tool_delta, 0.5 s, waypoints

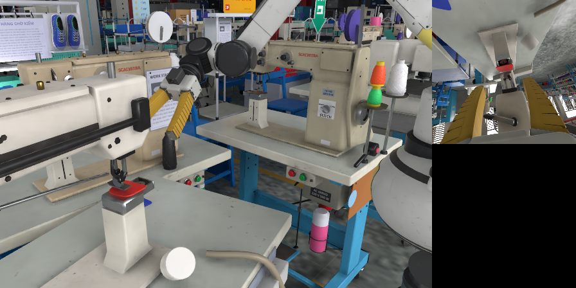R -145 247 728, -41 56 -72, 87 0 -50, 85. Camera 1308, 0 36 93, 100 0 0

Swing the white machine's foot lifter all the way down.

R417490468500472499499
